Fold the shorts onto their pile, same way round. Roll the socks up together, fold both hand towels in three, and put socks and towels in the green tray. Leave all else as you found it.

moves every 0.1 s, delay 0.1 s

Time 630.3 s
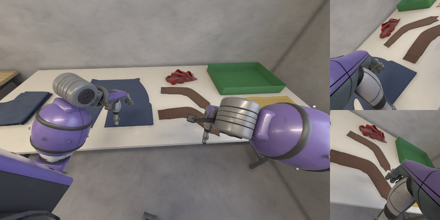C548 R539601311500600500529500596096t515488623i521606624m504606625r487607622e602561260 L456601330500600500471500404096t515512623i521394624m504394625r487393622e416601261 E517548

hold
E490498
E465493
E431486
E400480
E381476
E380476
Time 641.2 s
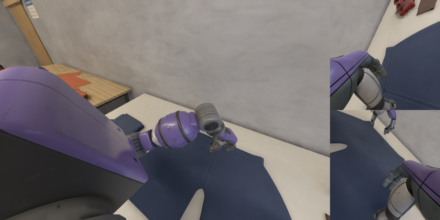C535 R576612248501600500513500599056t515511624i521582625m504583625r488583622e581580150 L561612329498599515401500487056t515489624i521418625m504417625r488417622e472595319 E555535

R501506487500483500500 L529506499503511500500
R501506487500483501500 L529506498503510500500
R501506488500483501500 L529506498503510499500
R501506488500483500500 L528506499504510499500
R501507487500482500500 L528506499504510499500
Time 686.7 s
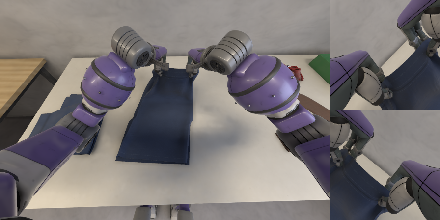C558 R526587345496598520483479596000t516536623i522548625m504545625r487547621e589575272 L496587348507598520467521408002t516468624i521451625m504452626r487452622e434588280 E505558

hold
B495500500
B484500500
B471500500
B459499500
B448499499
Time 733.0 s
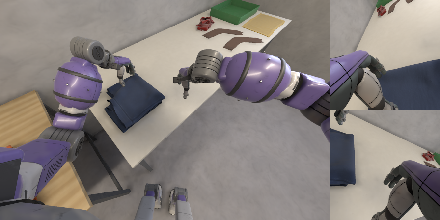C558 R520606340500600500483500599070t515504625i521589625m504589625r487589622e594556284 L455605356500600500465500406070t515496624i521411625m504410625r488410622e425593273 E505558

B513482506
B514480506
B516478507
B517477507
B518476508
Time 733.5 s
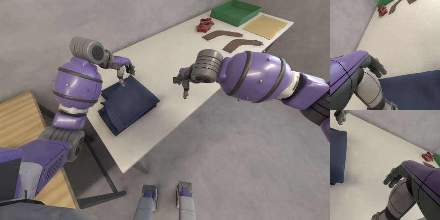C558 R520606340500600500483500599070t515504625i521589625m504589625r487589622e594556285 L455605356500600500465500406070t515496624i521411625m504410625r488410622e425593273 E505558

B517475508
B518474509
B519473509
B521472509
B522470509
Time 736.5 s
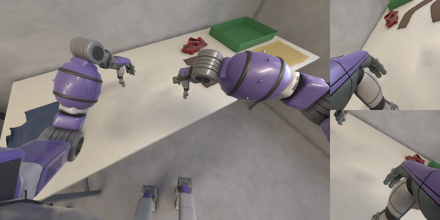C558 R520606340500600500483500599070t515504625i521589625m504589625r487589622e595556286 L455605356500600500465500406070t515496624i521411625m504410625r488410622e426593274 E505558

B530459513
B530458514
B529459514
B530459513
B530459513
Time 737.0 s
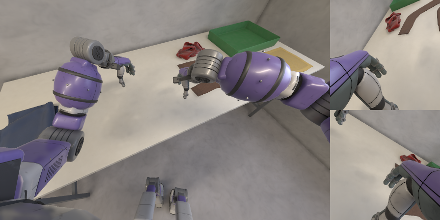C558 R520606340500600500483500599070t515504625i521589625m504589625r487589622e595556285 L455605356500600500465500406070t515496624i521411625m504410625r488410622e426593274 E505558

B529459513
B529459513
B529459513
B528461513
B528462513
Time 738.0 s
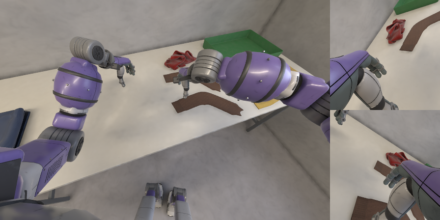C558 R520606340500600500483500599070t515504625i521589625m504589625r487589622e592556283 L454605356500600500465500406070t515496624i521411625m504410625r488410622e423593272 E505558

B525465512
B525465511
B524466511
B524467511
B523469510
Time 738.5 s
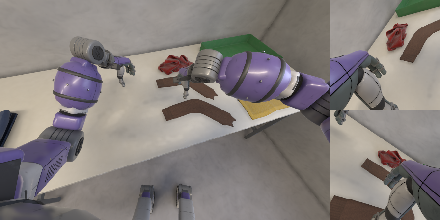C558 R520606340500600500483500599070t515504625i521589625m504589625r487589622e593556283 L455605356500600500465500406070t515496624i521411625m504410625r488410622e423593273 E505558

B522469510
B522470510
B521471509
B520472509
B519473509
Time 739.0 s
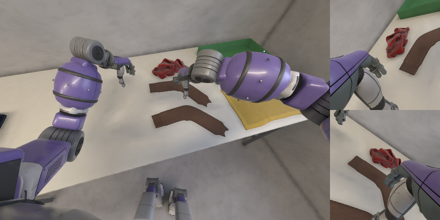C558 R520606340500600500483500599070t515504625i521589625m504589625r487589622e593556283 L455605356500600500465500406070t515496624i521411625m504410625r488410622e424593273 E505558

B518474509
B517476508
B517477507
B516477507
B515479507
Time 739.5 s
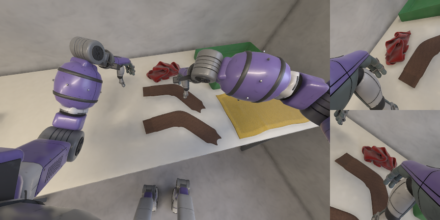C558 R520606340500600500483500599070t515504625i521589625m504589625r487589622e594556284 L455605356500600500465500406070t515496624i521411625m504410625r488410622e425593273 E505558

B514480507
B514481506
B512483505
B511484505
B511485505
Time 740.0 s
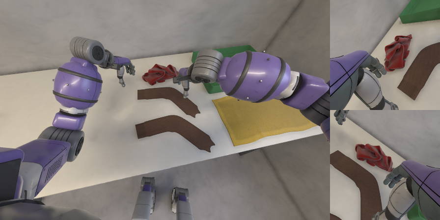C558 R520606340500600500483500599070t515504625i521589625m504589625r487589622e594556284 L455605356500600500465500406070t515496624i521411625m504410625r488410622e424593273 E505558

B510486505
B508488504
B507490503
B507491503
B506492502
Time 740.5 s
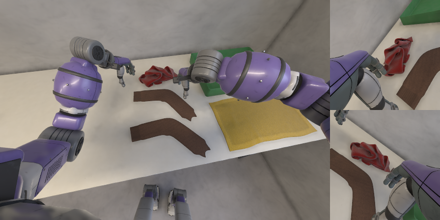C558 R520606340500600500483500599070t515504625i521589625m504589625r487589622e593556283 L455605356500600500465500406070t515496624i521411625m504410625r488410622e423593273 E505558

B505494502
B503495502
B502496501
hold
hold
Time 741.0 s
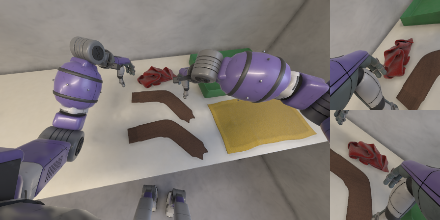C558 R520606340500600500483500599070t515504625i521589625m504589625r487589622e593556283 L455605356500600500465500406070t515496624i521411625m504410625r488410622e424593273 E505558

hold
Ri500499500m500499500 Li500501500m500501500
R501503499500499500500t500506500i500493500m500494500r500494500 L501503500500503500500t500494500i500507500m500506500r500506500
R502507498500497500500t500511500i500488500m500488500r500488500 L501507500500507500500t500488500i500512500m500512500r500511500
R503511496500495500500t500511500m500489500 L501511501500511501500t500488500i500511500m500512500r500511500
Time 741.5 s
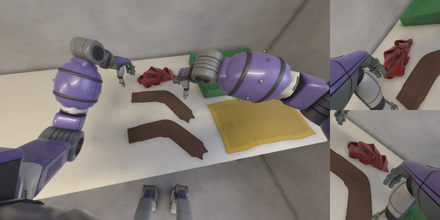C558 R520606340500600500482500598064t515507625i521585625m504586625r487587622e594556283 L455606356500600500463500407064t515493624i521415625m504413625r488413622e423593272 E505558

R503514495500493500500t500509500i500495500m500495500r500495500 L501513501501513501500t500495500i500503500m500501500
R504515494500493500500t500503500i500498500m500497500r500497500 L502515501501515501500t501483497i500510499m500504499r500504500
R504516494500492500500t500498500i501500500m500501500 L503517501501517501500t500499500i500501500m500502500
R504517494500492500500t500504499i500495500m500497500 L503517501501517501500t500492499i500506499m500506499
R504518494500492500500t500502500i500499500m500499500 L502518501501518501500t499506501i500497500m500501500
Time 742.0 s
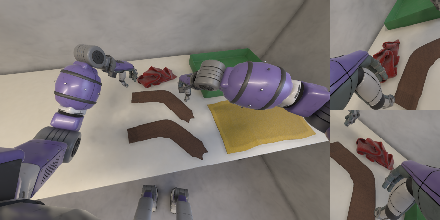C558 R522613337500600500471500596046t515516625i521577625m504577625r487577622e596559280 L456613356498600501442500419037t516477623i521427625m504422625r488423622e421592272 E505558

R504517494500492500500t500506499i500497500 L502517501501517501500
R505518494500492500500t500499500i500502500 L502517501501517501500i500497501
R505517495500492501500t500499500 L502517501501517501500
R504517494500492501500 L502517501501518500500
R504517494500492500500e504500496 L502517501501518500500
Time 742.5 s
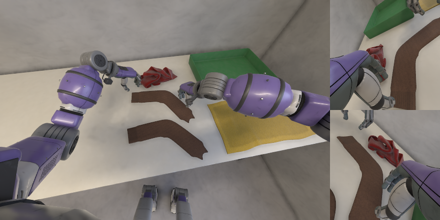C558 R524623334500600500456500590043t515518624i521576625m504576625r487577622e600561274 L457623357497600504417500444043t515482624i521424626m504424625r488423622e421590275 E505558

R504517494500492500500 L502517501502517501500
R504517495500492500500 L502517501502517501500
R504517494500492500500 L502517501501517500500
R503516494500493500500 L502516501501516500500
R503515495500494500500 L502515501501514501500
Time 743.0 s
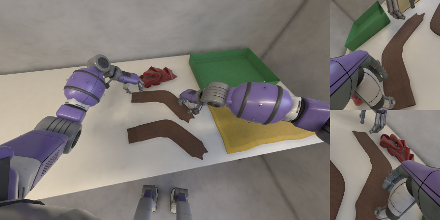C558 R526632331500600501443500582044t515518624i521576625m504576625r487577622e602562272 L458632358498600507404500473043t515482624i521424626m504424625r488423622e423587280 E505558

R503512496499495500500 L501512501501512501500
R502508497500496500500 L501508500501509500500
hold
L500501500500501500500
L500500500
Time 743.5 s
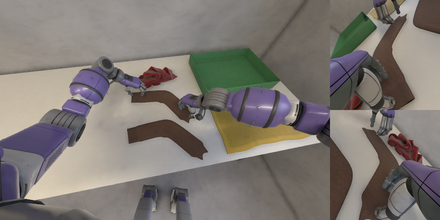C558 R527637329500600500437500578044t515518624i521576625m504576625r487577622e602563272 L459637358499600509401500489043t515482624i521424626m504424625r488423622e425586282 E505558

hold
hold
R500502500 L500502500
R500504500 L500504500499500500500
R500507500 L500506501498500500500
R501508500 L500507501498500500500
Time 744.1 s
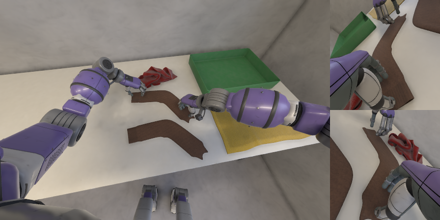C558 R527638329500600500437500578044t515518624i521576625m504576625r487577622e602563272 L459638358499600508401500489043t515482624i521424626m504424625r488423622e426586283 E505558

R501509500 L501509500498500500500
R500509500 L501509500497500500500
R499507500 L500507500
R500505500 L500505501
hold
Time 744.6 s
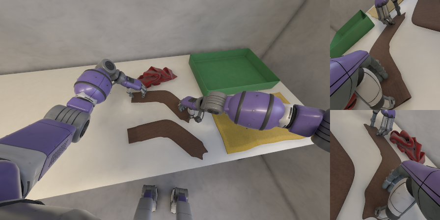C558 R527642329500600500437500578044t515518624i521576625m504576625r487577622e600566271 L459642358499600504401500489043t515482624i521424626m504424625r488423622e429584285 E505558

hold
L500501500499500500500
R500501500
Rm500501501 L500501500500500500500
Rt500501500i500499500m500500501r500499500 Lt500499500i501502499r500502500
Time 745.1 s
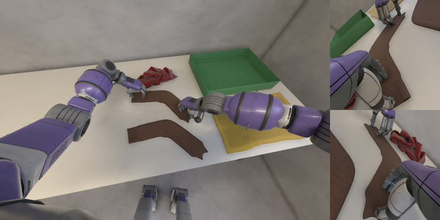C558 R527642329500600501437500578044t515518624i521576625m504576625r487577622e600566271 L459642358500600503401500489043t515482624i521424626m504424625r488423622e429584286 E505558

R499501501t500505500i500495500m500496500r500495500 L500501500t500495500i500505500m500504500r500506500
Rm500495500 L502501500
R498501502i500495500m500495500r500495500 L503500500t500495500i500504500m500504500r500506500
R498501502t500504500i500495500m500495500r500495500 L503501500t500496500i500505500m500504500r500506500
R498501503i500495500m500495500r500495500 L503501501t500496500i500505500m500504500r500506500
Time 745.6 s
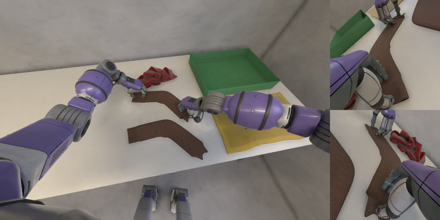C558 R527642330500600501437500578034t515522624i521571625m504571625r487571622e600566272 L460642358500600503401500489034t515477624i521429625m504428625r488430622e429584286 E505558

R498501503t500504500i500496500m500495500r500495500 L503500501t500496500m500504500r500506500
R498501503499500500500t500504500i500495500m500495500r500495500 L503501501t500496500i500505500m500504500r500506500
R499501502t500504500i500496500m500495500r500495500 L503501500t500496500i500505500m500504501r500506500
R499501502t500504500i500496500m500495500r500494500 L503501500t500495500i500505500m500504500r500506500
R498501503t500504500i500495500m500495500r500494500 L503501500t500495500i500506500m500505500r500506500
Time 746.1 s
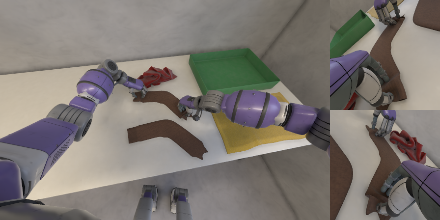C558 R526642331500600500437500578023t515527624i521565625m504564625r487564622e599566273 L461642358500600503401500489024t515473624i521435626m504433625r488439622e430584286 E505558

R498501503t500505500m500495500r500494500 L503501501t500495500i500506500m500505500r500506500
R498501503t500505500i500496500m500495500r500494500 L503501501t500495500i500506500m500505500r500506499
Rt500505500i500496500m500495500r500494500 L503501500t500495500i500506500m500505500r500506499
R499501503t500505500i500496500m500495500r500494500 L503501500t500495500i500506500m500505500r500506500
R499501502t500505500i500496500m500495500r500494500 L502501500t500495500i500506500m500505500r500505500
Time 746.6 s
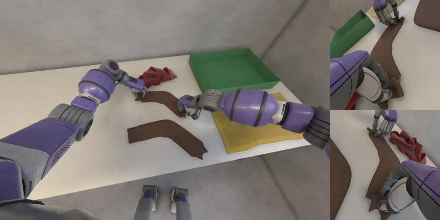C558 R525642332500600500437500578010t515533625i521558625m504557625r487555622e598566274 L463642359500600503401500489009t515466625i521443626m504441625r487448621e431584286 E505558

Rt500505500i500496500m500495500r500494500 Lt500494500i500507499m500505500r500504500
Rt500506500i500496500m500495500 Lt500493500i500507498m500505500
Rt500506500i500496500m500495500 Lt500493499m500506499
Rt500507500i500495500m500494500 Lt500496499m500506500
Ri500494499m500495499 Li500502499m500507499
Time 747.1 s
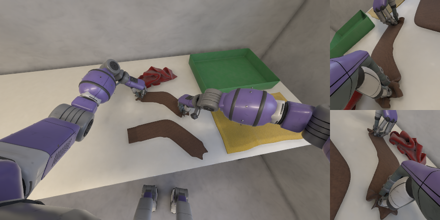C558 R524642333500600500437500578000t515537626i521553626m504552626r487548622e597566275 L463642359500600504401500489000t514463626i521449626m504447626r487453622e431585286 E505558

R501502500500500500500t500505499m500497499 Lt501490497i499504498m500503498
Rt500515495i500493497m501495497 Lt503473490i498513495m501506496
Rt502531487i498484493m501490495 Lt505460480i497521490m501510493
Rt505544477i497476488m502486492 Lt506456475i498526487m501513493
Rt506546473i498473486m502485491
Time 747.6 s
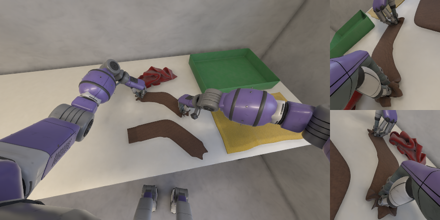C558 R524642333500600500437500578000t516539626i521552626m503550626r487547622e597566275 L463642359500600504401500489000t514460625i520448626m503449626r487453622e431585286 E505558

Rt506546474m503486492
hold
Li497527486m497512493
Rt505544474
R500500499 L500499499
R500496497 L500495497
R500490494 L500490494
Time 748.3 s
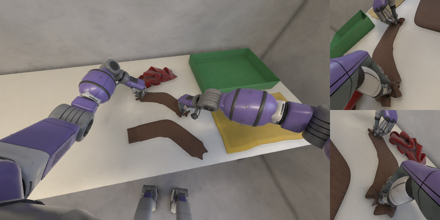C558 R524642332500600500437500578000t516541625i521553626m504548626r487547622e597566274 L463642358500600504401500489000t515459625i522448626m507449626r487453622e431585286 E505558

R500483491 L501483491
R500480489e509489497 L502480489
R500480489 L501480488
R499479489 L502480488
R500480488 L501480488
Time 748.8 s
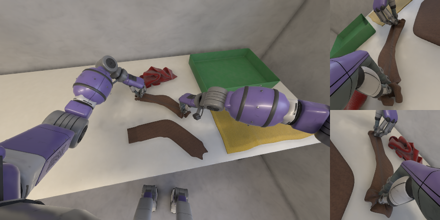C558 R524633327500600500437500578000t516541625i521553626m504548626r487547622e602561272 L464633353499600504401500489000t515459625i521448626m507449626r487453622e425587280 E505558

R500483490 L501483490
R500487493 L501487493
R499493496 L501493497
L500498499
R500500500
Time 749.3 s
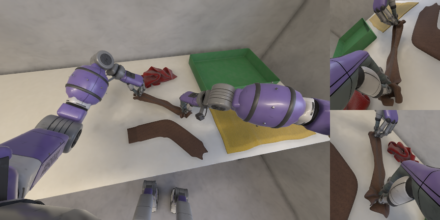C558 R524626323500600500437500578000t516542625i521553626m504548626r487547622e605559271 L465626349499600504401500489000t515459625i521448626m507449626r487453622e422588278 E505558

L500500500
hold
B498499501
B491494506
B480486513
B468478520
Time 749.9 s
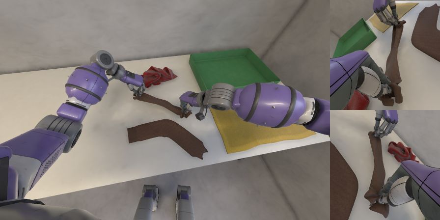C558 R524626323500600500437500578000t516541625i521553626m504548626r487547622e606559269 L465626349500600503401500489000t515459625i521448626m507449626r487453622e424587275 E505558

B460472525
B453467530
B452465532
B454468530
Rt506542475 B459471527
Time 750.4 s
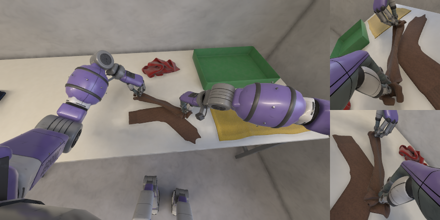C558 R524626323500600500437500578000t515543625i521552626m504548626r487547622e605559271 L465626349500600504401500489000t515459625i521448626m507449626r487453622e422588279 E505558

B467477521
B478484514
R500501502 B489493507
hold
hold
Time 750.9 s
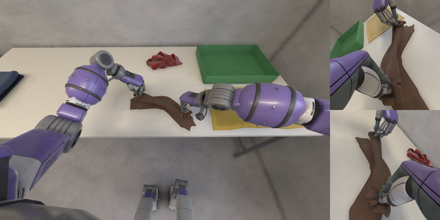C558 R524626323500600500437500578000t515543625i521552626m504548626r487547622e604559272 L464625349499600504401500489000t515459625i522448626m507449626r487453622e422588279 E505558

hold
hold
hold
hold
hold
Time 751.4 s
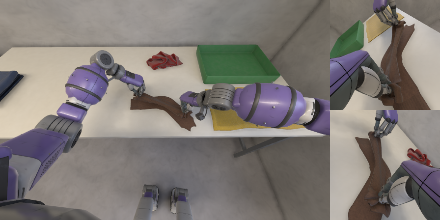C558 R524626323500600500437500578000t515543625i521552626m504548626r487547622e605559271 L465626349500600503401500489000t515459625i522448626m507449626r487453622e422588279 E505558

R499502503 L501502502
R499505505 L503505504
R498509507 L505509507
R498511507 L506511508
R498512506 L505513506
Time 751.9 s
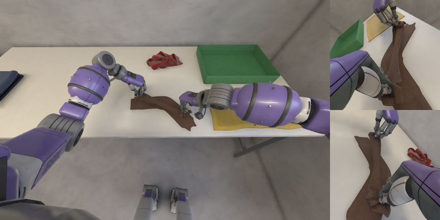C558 R524629325500600500437500578000t515543625i521552626m504548626r487547622e603561272 L466628351500600503401500489000t515459625i522448626m507449626r487453622e425587280 E505558

R499513504 L504513503
R499513501 L501513500
R500513497 L500512497
R500513494 L499513494
R501513492 L498513491
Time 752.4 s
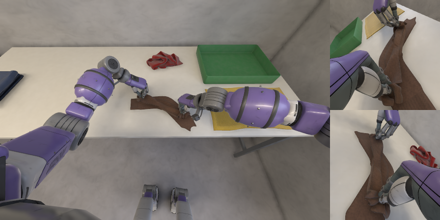C558 R523635326500600500437500578000t515543625i521552626m504548626r487547622e601565271 L467635352500600503401500489000t515459625i521448626m507449626r487453622e427589279 E505558

R501512491 L497512491
R502511491 L498511491
R501509493 L498509493
R501506495 L498506494
L499503497
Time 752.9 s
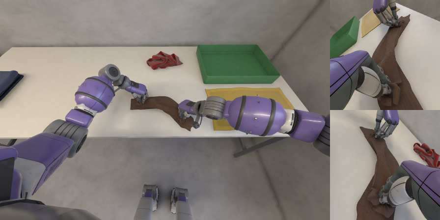C558 R524641322500600500437500578000t515543625i521552626m504548626r487547622e602567269 L466641348500600503401500489000t515459625i521448626m507449626r487453622e425591276 E505558

R501502499
L500501500
hold
Rt506541476i497474487m502487492 Li497526487r500499500
R502501498t503527486i499486493m501496496r499507501 L497501500t503472486i498515493m497504496r499492501
R504501496t501498498i500507499m500517501r499521502 L495501500t500501497i499493499m498488499r499483501
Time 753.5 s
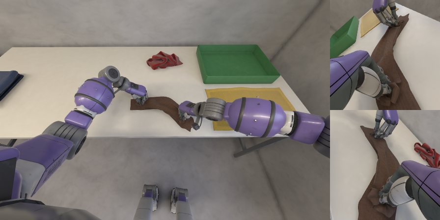C558 R524641321500600500437500578000t515543625i522552626m503548626r487547622e602568269 L466641347500600503401500489000t515459625i522448626m507449626r487453621e425592275 E505558

R504502495t499476500i499521500m500525500r499530501 L494501499t500523500i500479500m498480500r500474501
R504502495t499471500i498525499m501524500r500521499 L494501499t500528500i501476499m499475500r500477500
R504501495t500472500i498524499m501520499r501509498 L494500499t500526501i501476499r501485499
R504500495t500484499i498517498m501515498r501505498 L494500500t500510500i500484497m499491500r501493499
R504500495t500491499i499508499m500507499 L494501500i500493499
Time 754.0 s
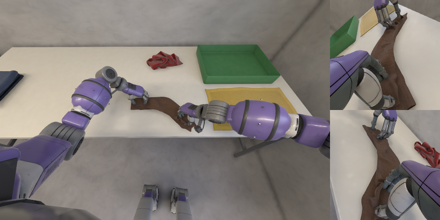C558 R526642319500600500437500578050t515515624i520581625m504579625r487575622e604567266 L462642346500600503401500489049t515485624i521419625m504423625r487423622e423591274 E505558

R503501496t500497499i500498500m500499500 L494501500i500502500r500499500
R502501498t500506500i501498501m500500501r500501500 Lt500499500i500505501
Rt501518499i501493501m500498501r500499500 Li500505501
Rt502529495i500488499m500496499 Lm501501501
Rt503532492i500483498m500492499 Lt500496499i500501500m500501500r500504500
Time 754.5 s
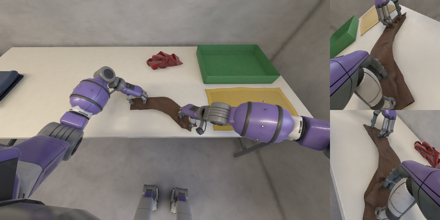C558 R527642317500600500437500578043t515522623i521579625m504581625r487577621e605567265 L461642346500600503401500489047t515484624i521421625m504422625r487422622e423591274 E505558

Rt501519495i500488498m500492499r500497500 Lt500492499i500503500m500502500
Rt500503501i500495500r500494500 Lt500492499m500502499r500504500
Rt499493504i500500501m500497500r500492500 Lt500496500
Rt499492504i500501501m500498501r500493500 Lm500502500r500503500
Rt499493503i500502501r500495500
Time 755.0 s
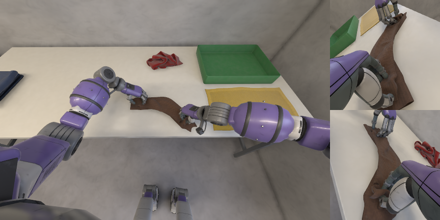C558 R527642317500600500437500578014t516540621i521566624m504572624r487570621e605567265 L461642346500600503401500489037t515476623i521424625m504424625r487427622e423591274 E505558

Rt499495502 Lt500501500
Rt499496501r500498500 Lr500502500
Rt500497501m500499500r500498500
R501499500t500497501i500501500 L500499500
R501494500 L499494500t500501501
R502488499i500502500 L497487500
R502484498t500499500e506489501 L493481500
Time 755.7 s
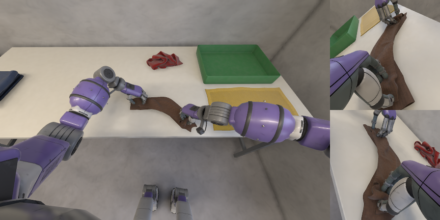C558 R528640317500600500437500578022t515532624i521568625m504570625r487565621e606566265 L461640346499600503401500489038t515478624i521424625m504426625r487430622e422591274 E505558

R503483496 L489478500500499500500t500506500i500498500m500497500r500492500
R504485495t500489500i500504500m500503500r500508500 L484479500499497500500
R504488495t500485501i500508501m500507501r500512500 L479481500498495500500
R505491495m500507500r500511500 L474484501498493500500
R505493494 L472486501498491499500
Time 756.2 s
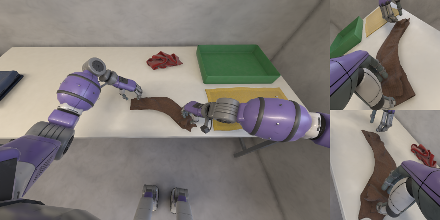C558 R530632315500600500437500578038t515521624i521575625m504574625r487574621e609561263 L453629346499600502401500484046t515484624i521423625m504423625r487422622e415587273 E505558

R504496495t500497500i500501500 L474491500498492499500
R503499497 L481495500499495500500
R501500498 L490498501
L497499501500499500500
R500500500
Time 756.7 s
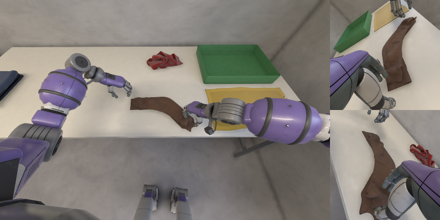C558 R531631313500600500437500578046t515516625i521577626m504577625r487577621e611560262 L443626346500600500403500474046t515484624i521423625m504423625r487422622e411586271 E505558

hold
R500501501
R499502503
R498505505
R498509508
